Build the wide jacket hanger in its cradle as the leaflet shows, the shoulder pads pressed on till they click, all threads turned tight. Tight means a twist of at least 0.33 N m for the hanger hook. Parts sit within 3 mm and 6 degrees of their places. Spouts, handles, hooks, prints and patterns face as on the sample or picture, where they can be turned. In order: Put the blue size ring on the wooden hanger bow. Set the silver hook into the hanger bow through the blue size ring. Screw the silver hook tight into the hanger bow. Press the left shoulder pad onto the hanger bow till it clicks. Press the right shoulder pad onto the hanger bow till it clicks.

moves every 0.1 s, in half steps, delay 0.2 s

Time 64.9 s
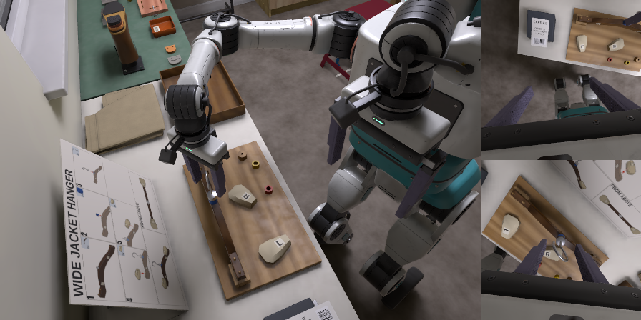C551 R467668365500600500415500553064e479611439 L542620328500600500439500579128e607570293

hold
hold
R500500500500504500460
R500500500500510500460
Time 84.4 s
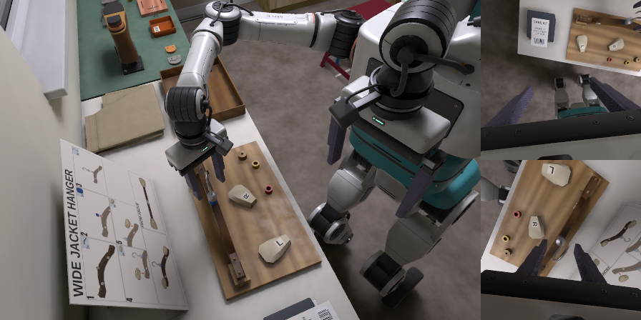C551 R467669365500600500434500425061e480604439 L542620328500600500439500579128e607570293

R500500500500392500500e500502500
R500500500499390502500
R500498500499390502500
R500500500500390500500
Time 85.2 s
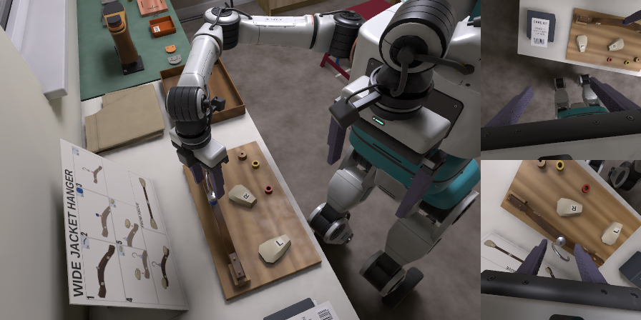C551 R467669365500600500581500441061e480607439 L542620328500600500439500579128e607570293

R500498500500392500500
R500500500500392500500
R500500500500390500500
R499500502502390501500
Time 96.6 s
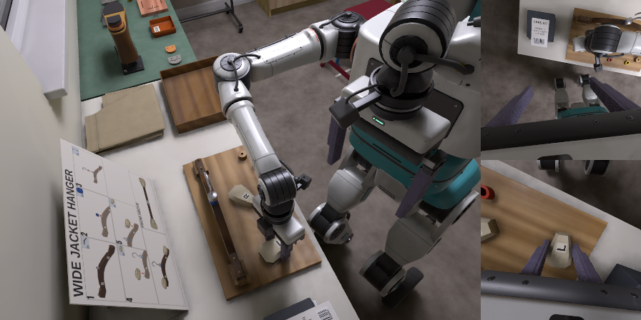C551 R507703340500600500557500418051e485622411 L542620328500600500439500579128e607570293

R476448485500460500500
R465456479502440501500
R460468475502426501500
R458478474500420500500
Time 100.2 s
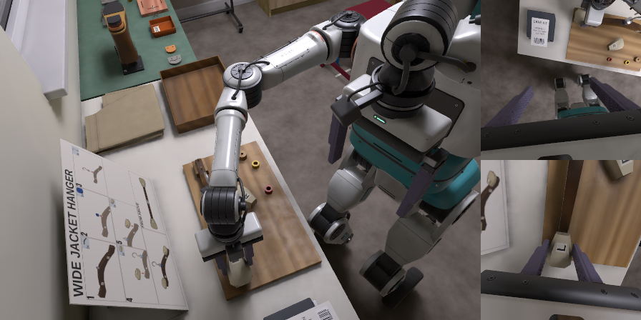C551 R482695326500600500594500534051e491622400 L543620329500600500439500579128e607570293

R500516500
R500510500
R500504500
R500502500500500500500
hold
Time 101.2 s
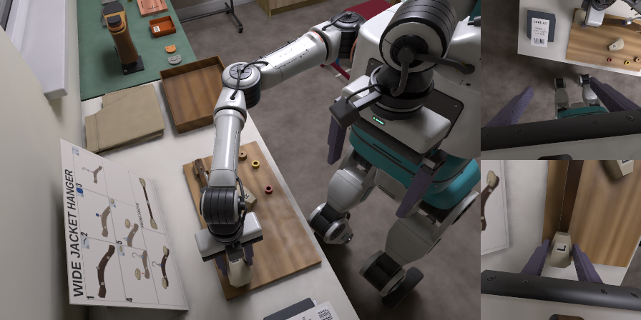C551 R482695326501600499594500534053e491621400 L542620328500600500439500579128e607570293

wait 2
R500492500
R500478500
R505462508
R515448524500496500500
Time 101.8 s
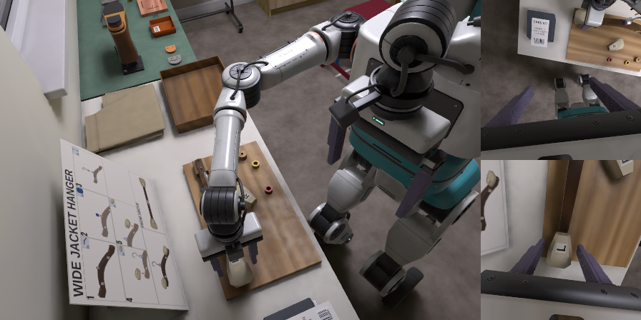C551 R482695326501600500594500534072e491621401 L542620328500600500439500579128e607570293

R523450553500488500500
R534472587503476499500e461472584
R533494608503466499500
R527506614503460499500
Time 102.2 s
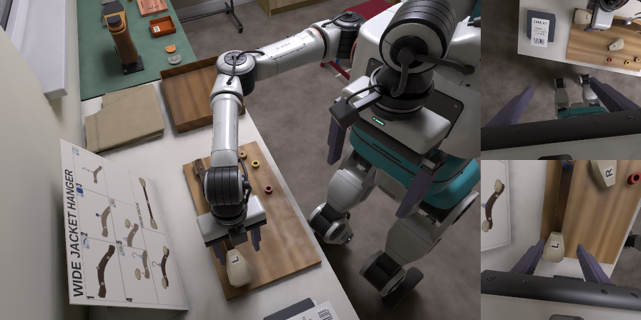C551 R485685332500600499592500538072e487616407 L542620328500600500439500579128e607570293

R515516616503458499500
R503522616501458498500
R491526607501464498500
R479530592503474499500
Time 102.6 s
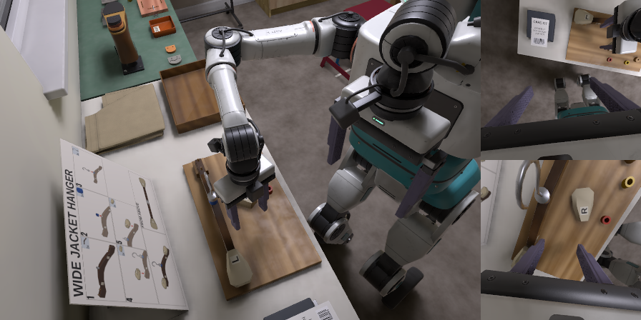C551 R491685356499600500578501563072e480614430 L542620328500600500439500579128e607570293

R478530566503486499500
R484526537503494499500
R490518516
hold
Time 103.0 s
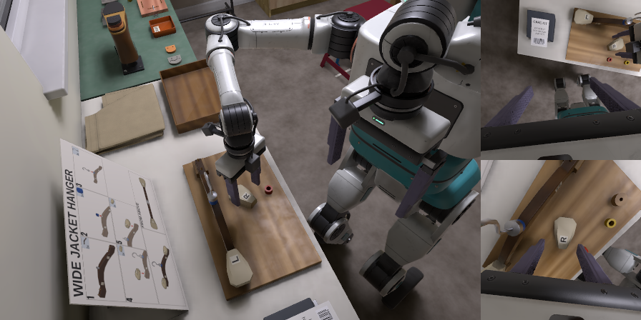C551 R488691375500600499564501577072e479618450 L542620328500600500439500579128e607570293

R500502500
hold
hold
R500508500
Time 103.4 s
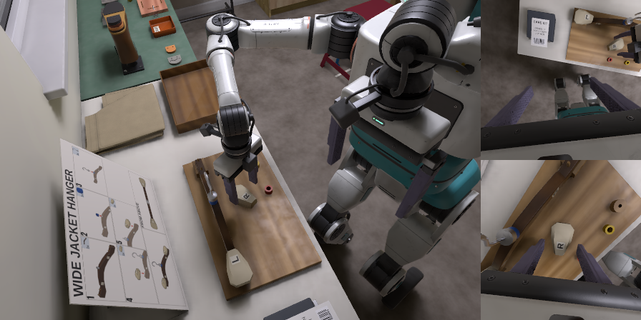C551 R486693377500600500563500577072e479619452 L542620328500600500439500579128e607570293

R500518500
R500532500
R500542500
R500538500
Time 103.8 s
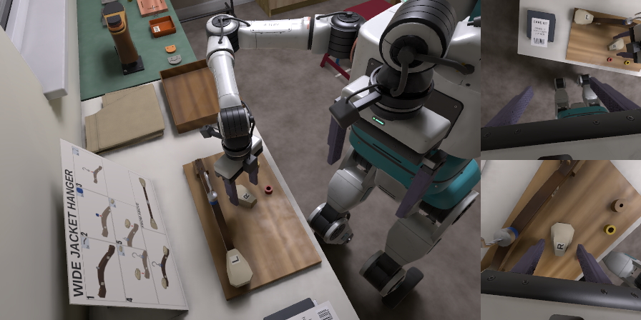C551 R487695377500600500563500577072e479619452 L542620328500600500439500579128e607570293

R498526499
R498514499
hold
hold
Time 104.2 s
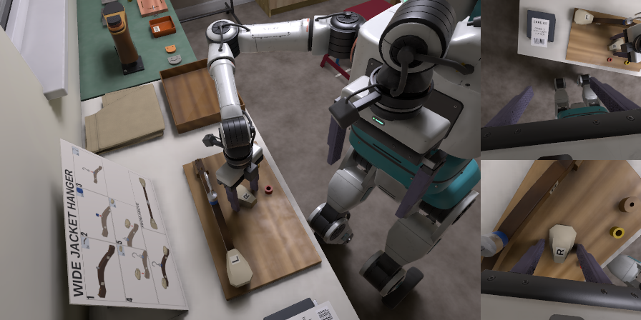C551 R486703377500600500563500577072e479623451 L542620328500600500439500579128e607570293

hold
R500500500500500500460
R500500500500500500460
R500500500500500500460
hold
R500500500500500500460
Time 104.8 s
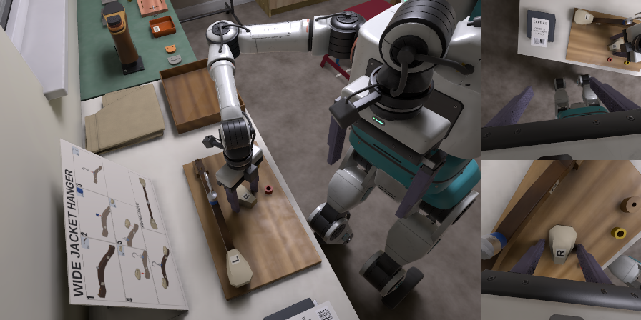C551 R486703377500600500563500577072e479623451 L542620328500600500439500579128e607570293

R500500500500500500460
R500500500500500500490
R500500500500500500490
R501492503500500500490
R501478503
R493462519500504500500
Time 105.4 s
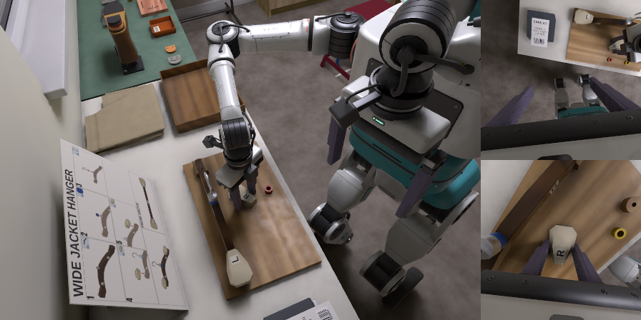C551 R487703377500600500563500577051e479623451 L542620328500600500439500579128e607570293

R483450547500512500500e509472552
R465446568500524500500
R442448577500538500500
R420456573501548498500
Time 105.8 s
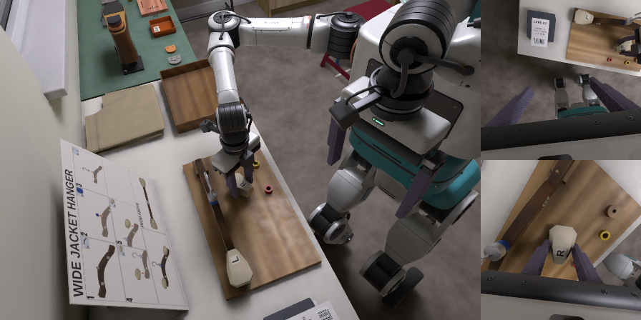C551 R484694384500600500568500573051e480619457 L542620328500600500439500579128e607570293

R405466563503550499500
R401480549502544501500
R407498534501532503500
R430518522501520503500
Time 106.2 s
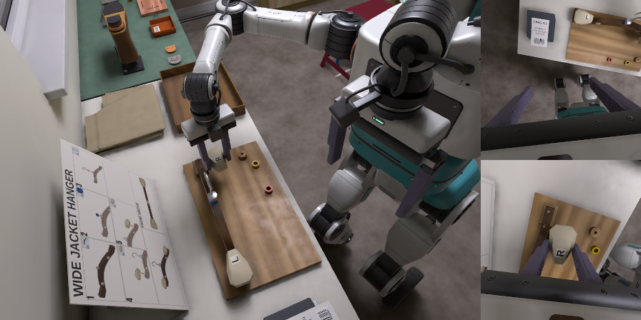C551 R466686400501600500589499545051e485617472 L542620328500600500439500579128e607570293

R463528508
R487526502
R498514499
R500506500e500496500
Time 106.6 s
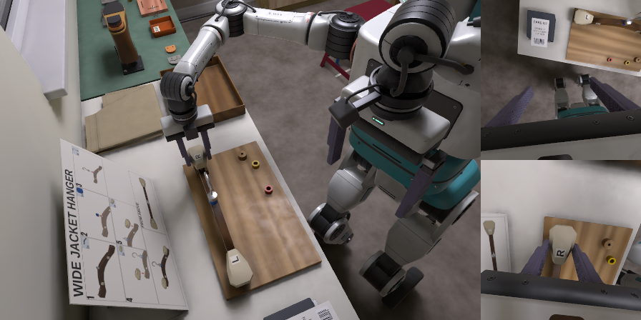C551 R454689404500600500594500534051e485618472 L542620328500600500439500579128e607570293

Re500494500
hold
hold
hold
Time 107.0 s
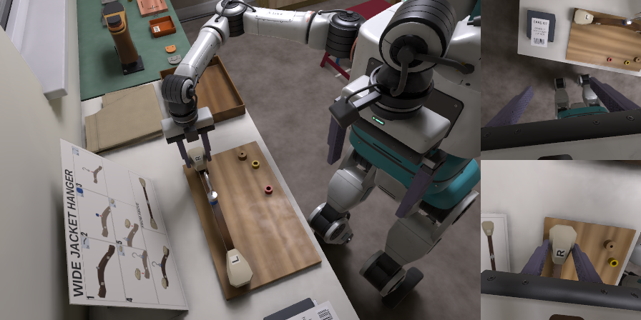C551 R453691404500600500594500534051e485618472 L542620328500600500439500579128e607570293

R502502501
R500506500
R500510500
R500512500
R500512500
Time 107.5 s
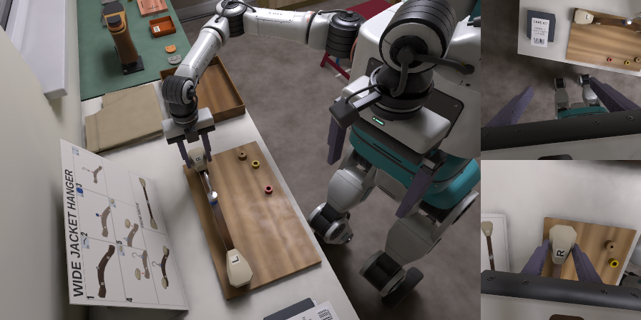C551 R453692404500600500594500534051e485618472 L542620328500600500439500579128e607570293

R500512500
R500510500
R500508500
hold
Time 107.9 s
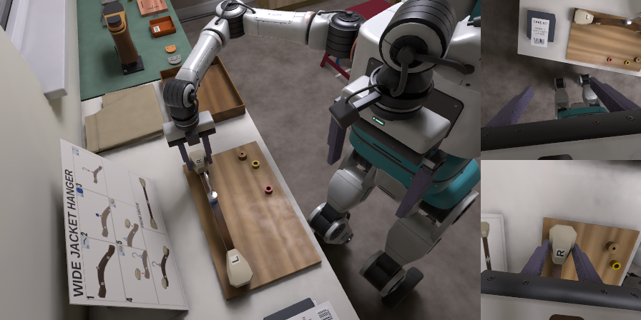C551 R454694404500600500594500534051e485619472 L542620328500600500439500579128e607570293

hold
R500504500
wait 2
R500506500
R500508500
R500512500
R500516500
R500520500
R500522500
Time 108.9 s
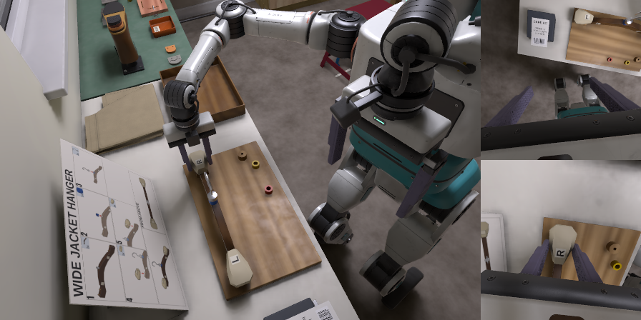C551 R453695404500600500594500534051e484620472 L543620328500600500439500579128e607570293

hold
hold
R500516500
R500510500
R500506500
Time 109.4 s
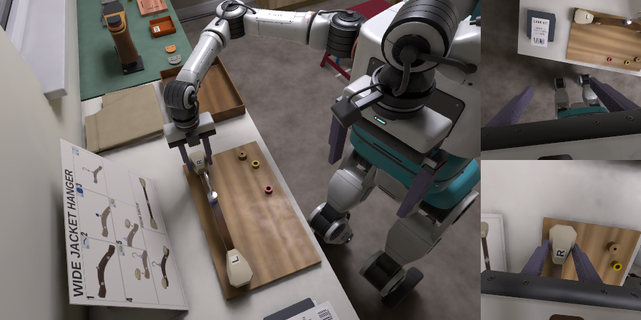C551 R453695404500600500594500534051e484620472 L543620329500600500439500579128e607570293

R500502500
hold
hold
R500502500500500500521
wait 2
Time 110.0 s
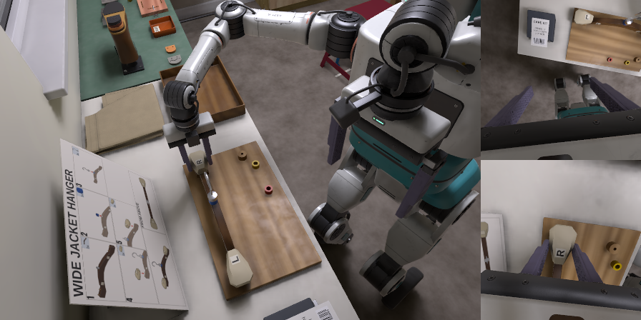C551 R453695404500600500594500534051e484620472 L542620328500600500439500579128e607570293

hold
hold
hold
R500492500
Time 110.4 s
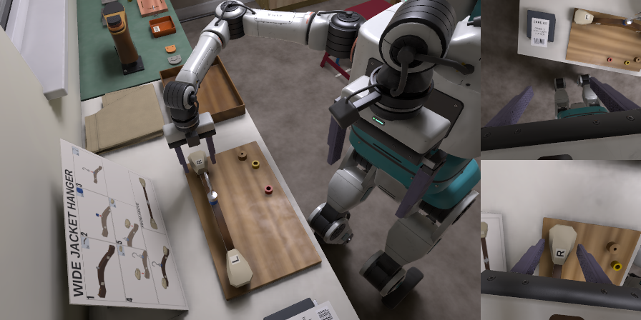C551 R454695404500600500594500534072e484620472 L542620328500600500439500579128e607570293

R500478500
R502458501
R506438502
R521428508
R543428516
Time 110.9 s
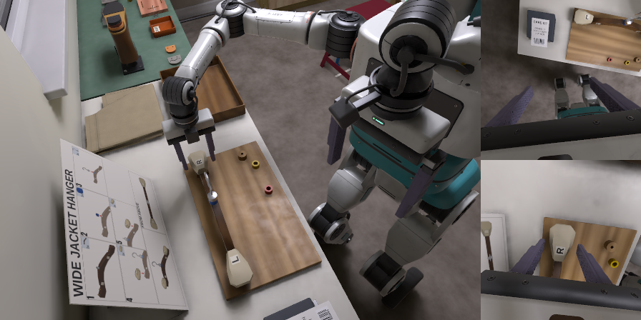C551 R454688404500600500594500534072e485618473 L542620328500600500439500579128e607570293

R556436520
R559446524
R550458520
R534470512
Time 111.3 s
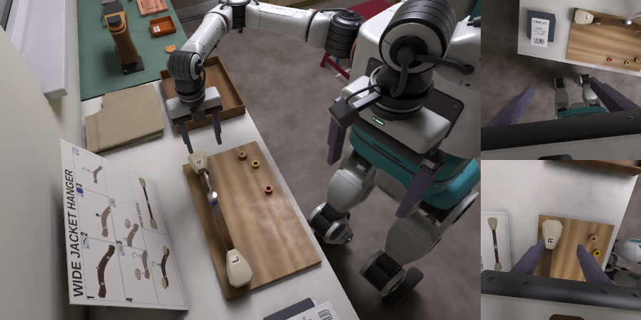C551 R462675407499600500594501534072e487615477 L542620328500600500439500579128e607570293

R517482506
R508494503
hold
hold
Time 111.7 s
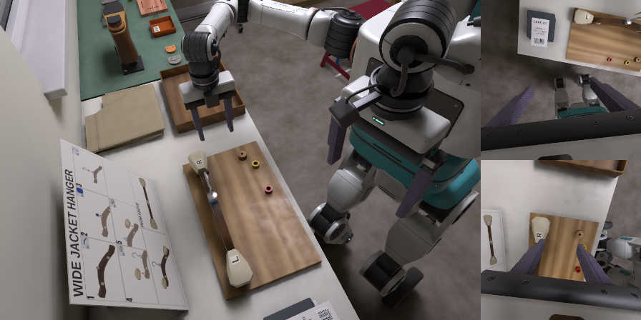C551 R470668410500600500594500534072e489614481 L542620328500600500439500579128e607570293

hold
hold
hold
hold
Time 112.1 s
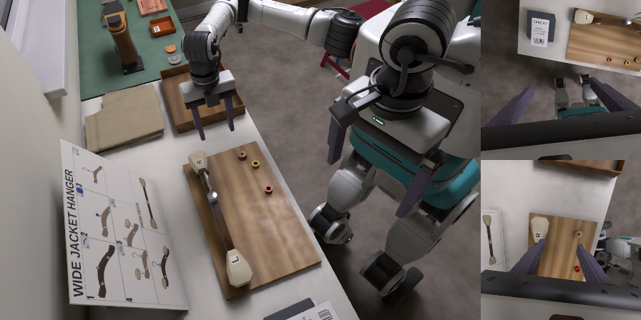C551 R470668410500600500594500534072e489614481 L542620328500600500439500579128e607570293

hold
hold
hold
hold
